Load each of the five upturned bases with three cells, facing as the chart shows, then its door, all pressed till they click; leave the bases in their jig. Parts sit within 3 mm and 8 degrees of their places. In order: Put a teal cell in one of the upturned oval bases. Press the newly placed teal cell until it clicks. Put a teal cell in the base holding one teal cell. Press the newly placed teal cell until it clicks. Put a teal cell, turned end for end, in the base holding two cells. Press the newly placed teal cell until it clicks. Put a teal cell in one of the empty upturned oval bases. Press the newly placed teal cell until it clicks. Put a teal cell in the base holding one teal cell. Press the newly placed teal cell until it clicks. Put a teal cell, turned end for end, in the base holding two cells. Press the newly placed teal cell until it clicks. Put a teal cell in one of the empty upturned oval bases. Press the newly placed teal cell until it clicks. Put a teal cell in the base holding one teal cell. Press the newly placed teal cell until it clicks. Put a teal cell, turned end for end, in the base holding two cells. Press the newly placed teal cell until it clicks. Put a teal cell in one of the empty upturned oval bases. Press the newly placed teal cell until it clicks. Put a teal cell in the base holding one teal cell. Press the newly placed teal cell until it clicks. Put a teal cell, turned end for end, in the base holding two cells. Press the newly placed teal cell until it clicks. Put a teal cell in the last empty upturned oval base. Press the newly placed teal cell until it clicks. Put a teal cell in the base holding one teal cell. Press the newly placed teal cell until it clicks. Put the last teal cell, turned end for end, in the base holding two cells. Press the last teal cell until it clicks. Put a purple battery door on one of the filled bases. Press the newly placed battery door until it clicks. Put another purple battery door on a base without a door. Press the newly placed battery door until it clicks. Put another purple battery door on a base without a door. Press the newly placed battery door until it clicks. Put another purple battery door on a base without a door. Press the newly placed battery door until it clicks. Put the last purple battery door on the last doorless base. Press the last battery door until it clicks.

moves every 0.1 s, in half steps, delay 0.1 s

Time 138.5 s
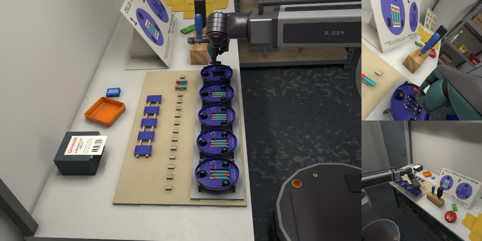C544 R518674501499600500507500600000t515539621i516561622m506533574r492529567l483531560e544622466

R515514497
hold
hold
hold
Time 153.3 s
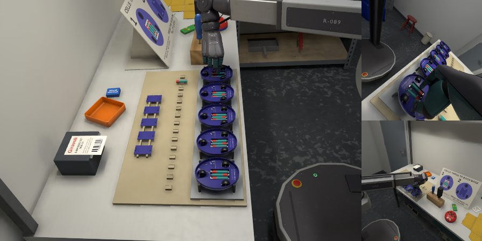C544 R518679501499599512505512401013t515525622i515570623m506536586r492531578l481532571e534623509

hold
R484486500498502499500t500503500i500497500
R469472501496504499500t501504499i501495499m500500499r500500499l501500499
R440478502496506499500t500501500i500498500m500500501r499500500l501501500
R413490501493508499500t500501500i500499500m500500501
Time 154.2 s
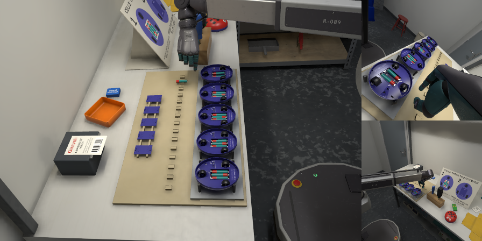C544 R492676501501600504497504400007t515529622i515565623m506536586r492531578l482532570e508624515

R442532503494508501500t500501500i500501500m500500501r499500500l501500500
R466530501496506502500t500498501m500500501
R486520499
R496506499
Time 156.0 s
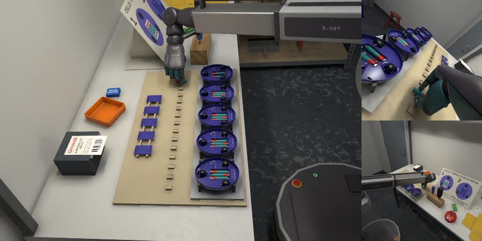C544 R483689499500600500492500400000t515536621i516561622m506536585r491531577l482532569e503635515

Rt500498501i500501500m500501502r500500501l500500501
Rt500502501i500498500m500500501l500500501
Rt500502501i500503501
Rt500504500i500502500
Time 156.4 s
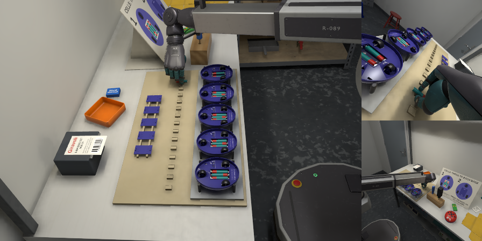C544 R483689499500600500492500400000t515536622i516562622m506536587r491531579l482532570e503635515

Rt500505500i500499500
Rt500499500i500499500r500500499
Rt500499500i500501500
R498502499i500499500
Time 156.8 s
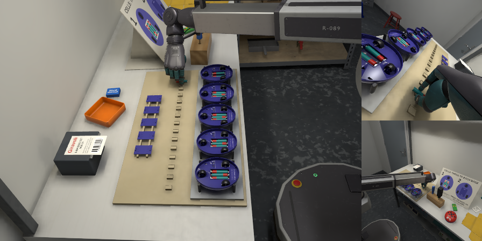C544 R483689499500600500492500400000t515536622i516562622m506536587r491531578l482532570e503635515

Ri501496499
hold
Ri499500500
Rt501505498i500498500m500500499r500500498l501500499
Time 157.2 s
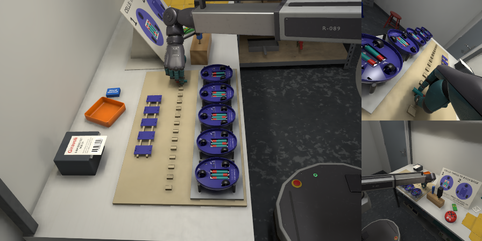C544 R483689499500600500492500400000t515536622i516560622m506536587r491531578l482532570e503635515

Rt501508497i501495499m500498496r500499496l501499497
Ri501495499r500499496l502499496
Ri500494498m500498496r500499496l502499496
Rm500498496r500499496l501499496
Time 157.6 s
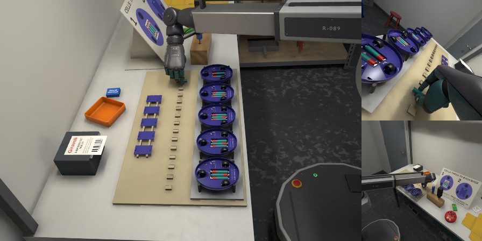C544 R483689499500600500492500400000t515538621i516559622m506534583r492530575l483531566e503635515

Ri501495499m500498496r500499496l501500497
Rm500499496r500499496l501500497
R499498502m500499496r500499496
R499492502
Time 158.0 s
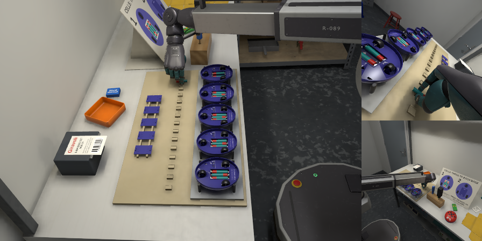C544 R483689499500600500492500400000t516538621i517559622m506533578r492529571l483530562e503635515

R498484499500504500500m501500497r500500496l500501499
R498476496500524500500
R499472494500548500500
R505472494500570500500
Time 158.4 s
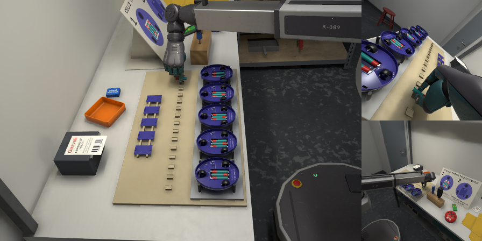C544 R483684498501600500467501405000t515538621i517559622m507533575r492529568l483531560e508631514

R512472494502584501500
R518474496500592503500
R523478500500594503500
R529482505502594501500
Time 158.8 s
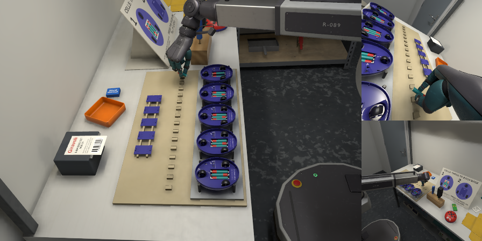C544 R487679498501600500420501441000t515538621i517559622m507533575r492529568l483531560e528626505

R532484507502594501500
R537484508502594501500
R540486511502594501500
R544490512502594501500
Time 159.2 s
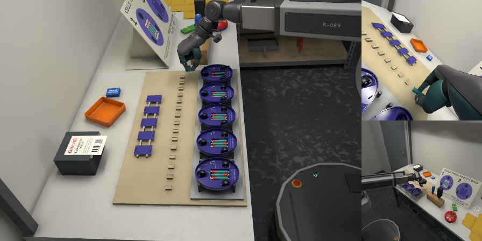C544 R495676500501600499400501508000t515538621i517559622m507533575r492529568l483531560e544623490

R548492510503594500500
R551492507503594500500
R552494508503594500500
R553498506504594498500
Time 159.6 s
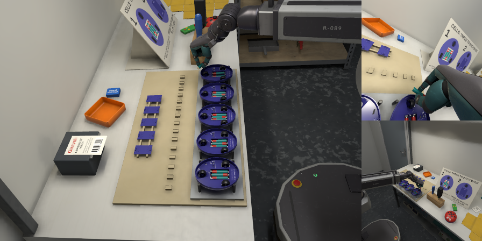C544 R506674501499600499429501571000t515538621i517559622m507533575r492529568l483531560e552621475

R555502505502594497500
R550504501501588498500
R541508499502578497500
R530510498502560497500
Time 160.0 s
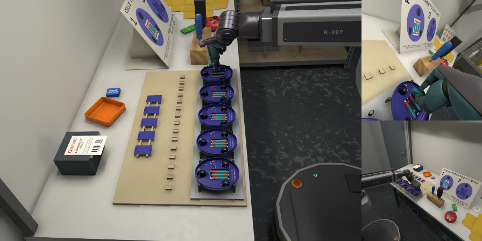C544 R518675501499600500493500600000t515538621i517559622m507533575r492529568l483531560e549622467

R517510498502542497500
R507506498500522497500
R500502500500508497500
hold
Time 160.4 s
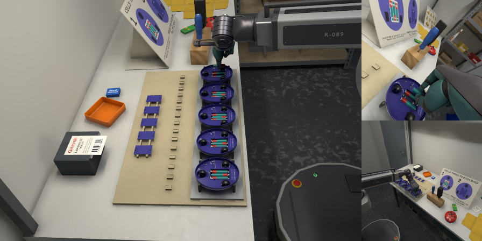C544 R520676501500600500507500600000t515538621i517559622m507533575r492529568l483531560e545623466

R499502502
hold
hold
hold
R497508495496502499500
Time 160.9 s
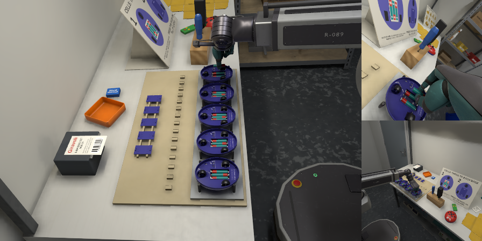C544 R520676501500600500508500600000t515538621i517559622m507533575r492529568l483531560e545623466

R493516489492504501500
R495522491492506501500
R497524495492504501500
R497520500494502501500
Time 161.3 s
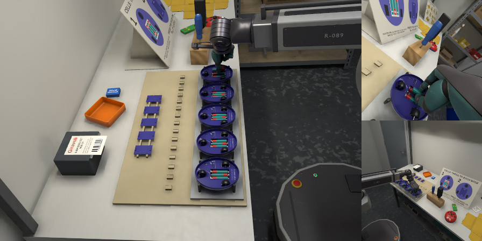C544 R519681499499600494511506599000t515538621i517559622m507533575r492529568l483531560e544625467

R497514500
R499508502
Rt501504499i500496499m500500499r500500498
R500500500t500501500i500499500r500500499
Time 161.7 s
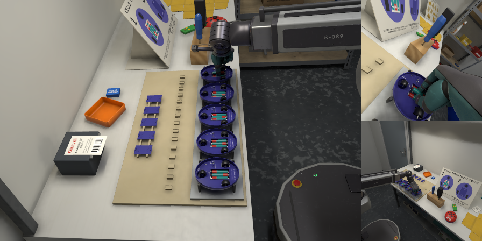C544 R519683499499600493511507599000t516538621i516559622m507533575r492529568l483531560e544627467

R498498499t500499500i500501500m500500501r500500501
Rm500500501r500500501
R499498502i500501500r499500500
R499496502t500499499i500501500r500500499
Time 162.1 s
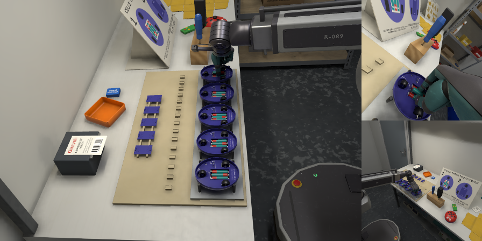C544 R519682499499600493511507599000t515536622i516560622m507533575r492529569l483531560e544626467

R497494500500502500500t500497500i500503501
R498490493497512500500t500493500i499506501m500501503r500500502l500500502
R495488486494524501500t500492501i499507501m499502507r499501504l500500506
R495490481493528499500m499503508r499502505l499501505
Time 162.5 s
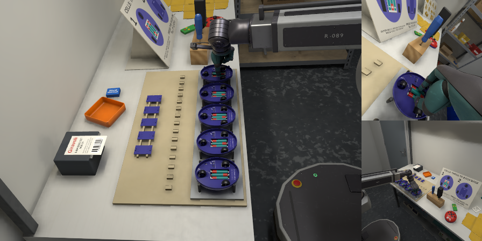C544 R518680497498600491520509598005t515530622i516566623m507534579r492529571l483531563e541624467

R494496478494524501500m499502507r499502505l499501504
R497502488496514502500r500501503l500501502
R498504499m500501503r500500502l500501503
R498510503r500500503l500500504
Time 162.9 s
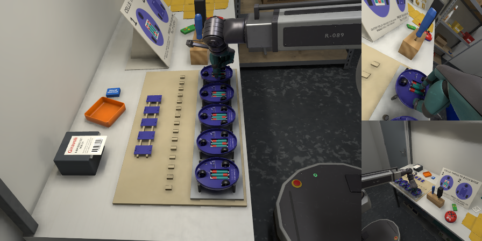C544 R518680494496599489532512594010t515527622i515568623m506536586r491531576l482532567e539624466

R499518502r500500502
R499520502
R497520500
R498520499
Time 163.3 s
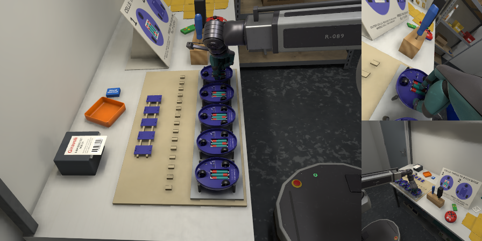C544 R518683495496599490531511594010t515527622i515567623m506536587r491531578l481532570e538626466

R498514499
R498502499i499501500
R498488499t500499500i499502500
R498480499t500498500i499503500
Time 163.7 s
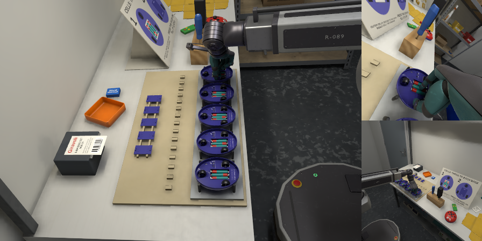C544 R518681494496599489532512594011t515527622i515569623m506536587r491531578l481532570e538625466

R500480500i500502500
R500488500
hold
hold
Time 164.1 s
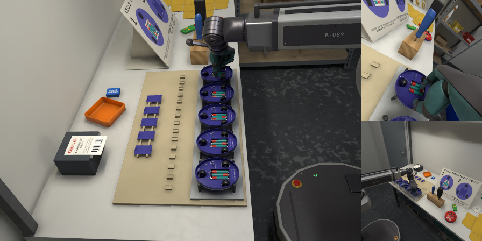C544 R518679494496599489531512594013t515525622i515570623m506536587r491531578l481532570e539623466

hold
R497492500501500498500
R497482500507500498500
R498480499514500495500
R497482498519500492500
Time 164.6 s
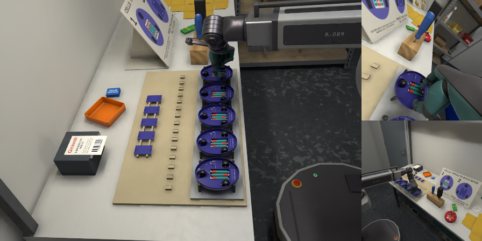C544 R518676494497600492532508594013t515525622i515570623m506536587r491531578l481532570e538621464

R497490498514500495500
R497498500506500499500
hold
R499500502
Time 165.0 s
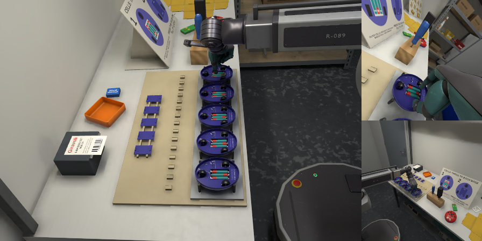C544 R518674494500600500532500595013t515525622i515570623m506536587r491531578l481532570e537621461

hold
Rt500496500i500505500
Rt500486502i500516500
Rt500474501i500526497
Rt500471500i500527496
Rt500478498i501518496
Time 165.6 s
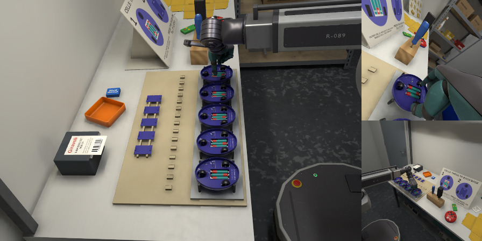C544 R518674494500600500532500595042t515506624i515591622m506536587r491531578l481532570e537621461

Rt500489498
hold
hold
R487494485500498500500t500501500i500498501
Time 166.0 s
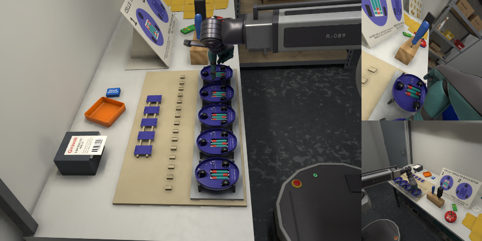C544 R518674494500600500532500595064t515491622i516603619m506536587r491531578l481532570e537621461

R473490466500496500500t500505500i499495501
R457494444500494500500t500508500i499493502
R444498429498492499500t500510500i500491502
R436502420498492499500t500509499i500492502
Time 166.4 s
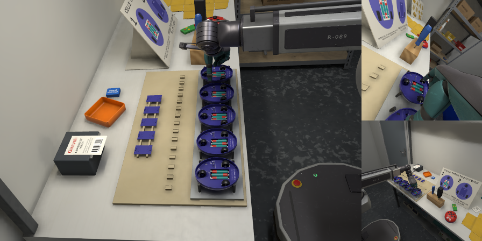C544 R511673485500600500528500596055t515497622i515597620m506536587r491531578l481532570e530620452

R434506416500494500500t500510493i500492497
R434508416500494500500t500511487i500491491
R435510414497494500500t500509487i500490486
R434512416497494500500t500505492i501490487
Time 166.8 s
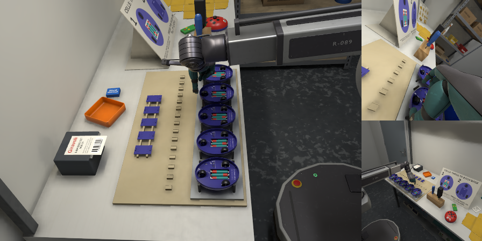C544 R495674463501600501523499597033t515512610i515583613m506536587r491531578l481532570e517622436

R434512416499494502500t501506496i501496493
R434514416499494502500t501506497i501497496
R435516414499494502500t500502500i500499500l501500500
R435516414497494500500t500504499i500496498m500498496r500499496l501500498
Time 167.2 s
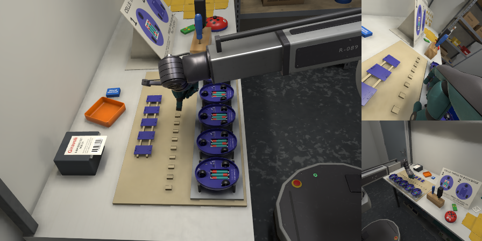C544 R480677444500600501519499598024t516518606i516578605m506536587r491531578l482532570e503625420

R436516417497494500500t500501500i500499500m500500501r500501500l501500501
R434518418500492500500t501504499i501497499m500500499r500500499l501500500
R436520420500492500500t501500499i500501500m500501502r500500501l500501502
R442520424499494502500
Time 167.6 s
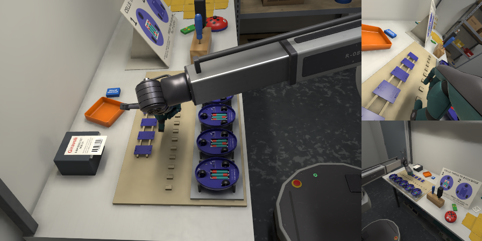C544 R466681425501600501514499599020t517521606i517575605m506536586r491531578l482532569e490628403

R449520432499494502500t500499500i500501500
R461522452497494500500
R475520470497494500500
R488512486
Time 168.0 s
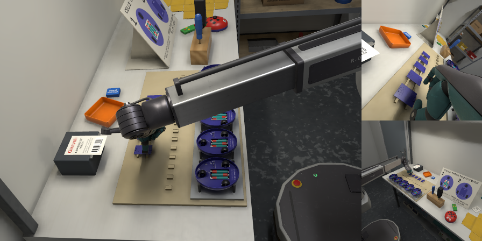C544 R457686414501600500509500600021t517520606i517576605m506536587r491531578l482532570e482632393

hold
hold
hold
hold
hold
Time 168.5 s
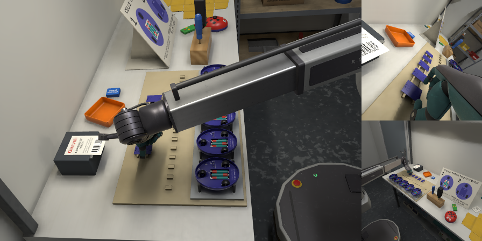C544 R457686413500600500509500600021t517520606i517576605m506536587r491531578l482532570e482633392

hold
hold
hold
R499500504
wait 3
R486506505500498500500
R477514507
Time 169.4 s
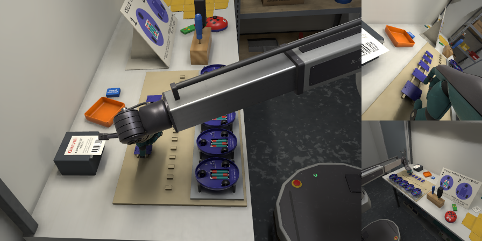C544 R457687413500600500509500600021t517520606i517576605m506536587r491531578l482532570e481633393

R479518507500498500500
R486518505
R495518503
R500518503
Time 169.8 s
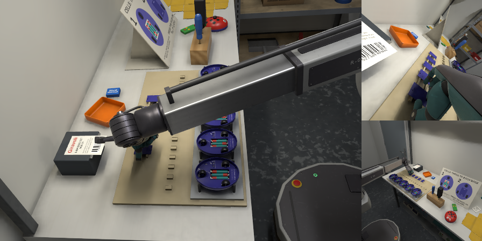C544 R453691414501600500508500600021t517520606i517576605m506536587r491531578l482532570e478637393

R500512503
R499506502
hold
Rt500503498i500497500
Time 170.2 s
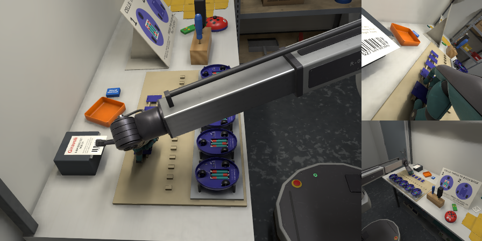C544 R453693414501600500508500600021t517520606i517576605m506536587r491531578l482532570e478639393

Rt500504498i500495500
Rt500505499
Rt501505500i501495501
Ri501495500
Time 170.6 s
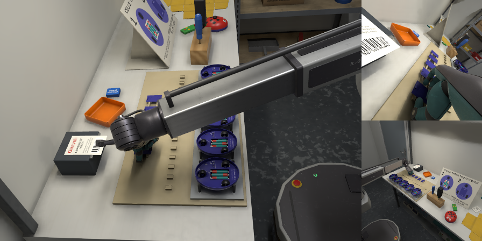C544 R453693414500600500508500600014t517525604i517572605m506536587r491531578l482532570e478639393

Rt500499500i500499500
Rt500502499i500497498m500499497r500499497l501499498
Ri500497498m500498496r500499496l501499496
Rt500505498i500496498m500498496r500499496l502499496
Rm500498496r500499496l502499496
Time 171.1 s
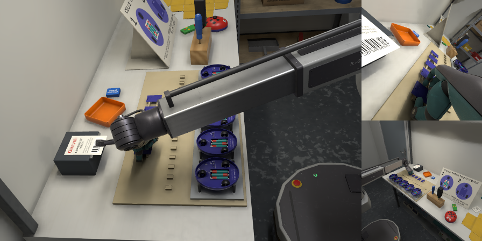C544 R453693414500600500508500600012t517525604i517570604m506534583r492530575l482531567e478639393

Ri500496500m500498496r500499496l501500496
Rm500499496r500499496l501499496
Rm500499496r500499496l501500497
R500500503m500499496r500499496l501500497
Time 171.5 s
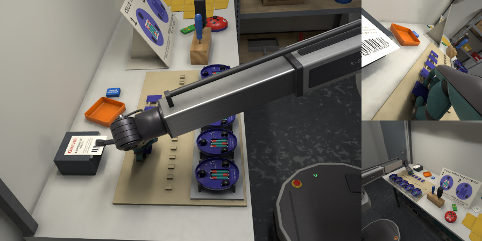C544 R453693414500600500508500600011t517525604i517569605m507533578r492529571l483530562e478638393

R500492503
R500486503i501496498m500500497r500500496
R499480502i501494497
R510472497
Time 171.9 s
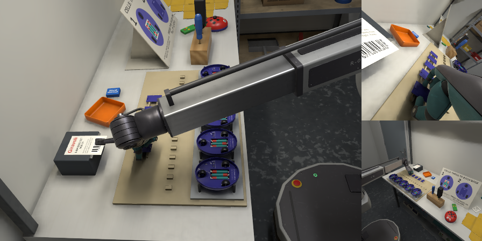C544 R453691414500600500508500600010t517526604i517570605m507532575r492529568l484531559e478636393

R529462489i501495498m500500498r500500497
R553460478
R577464466
R594470461500500500500
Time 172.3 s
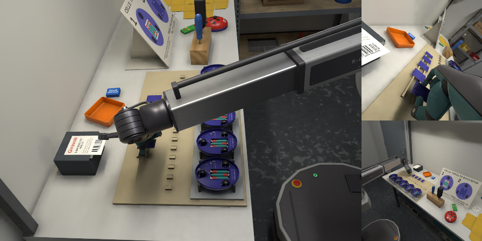C544 R461683410500600500507500600010t517526604i518570605m507532573r492529567l484531559e489629389

R599476458
R599482458
R600486456
R600490456
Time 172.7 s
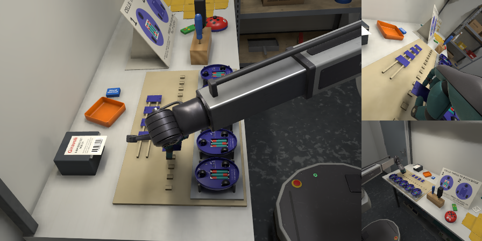C544 R486678399499600500507500600010t517526604i518570605m507532572r492529567l484531559e511625381

R600494456
R596498458
R589502461
R573508468498502499500
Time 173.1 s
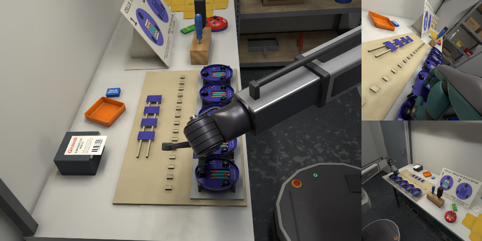C544 R505677391499600501507500600010t517526604i518570605m507532572r492529567l484531559e531624374

R550514478
R527514488
hold
R500502500
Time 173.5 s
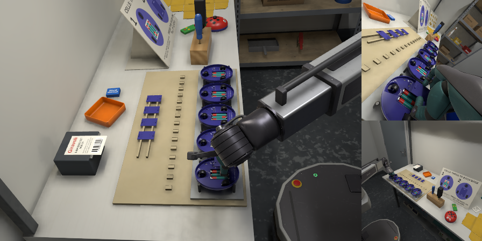C544 R515679386499600500508500600010t517526604i518570605m507532572r492529567l484531559e537626372

hold
hold
Rt500503500i501494497
hold
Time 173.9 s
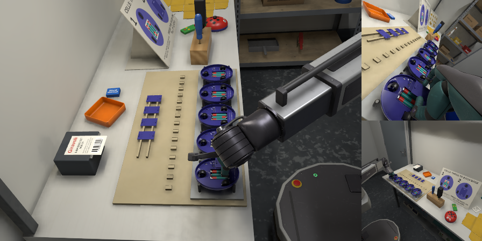C544 R515679386500600500508500600010t517526604i518569605m507532572r492529567l484531559e537626372

hold
R489508491497502500500
R476516482493502499500
R478522483493502499500
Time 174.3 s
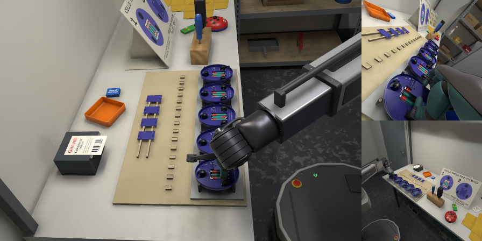C544 R512681384500600498509502600011t517525605i518569604m507532572r492529567l484531559e535627371

R485524491494502501500
R492520497
R497514500
hold
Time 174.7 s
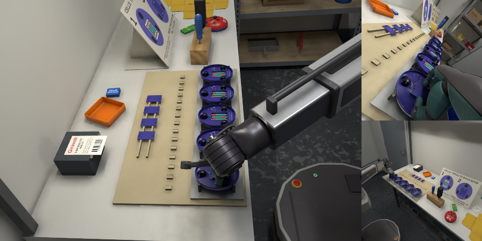C544 R511686382499600495510505599011t517525605i518569604m507532572r492529567l484531559e533630370

R499502502i500496499
Rt500501500i500499500r500500499l500500501
Rt500499500i500501500r500500501l500500501
Rr499500500l501500500
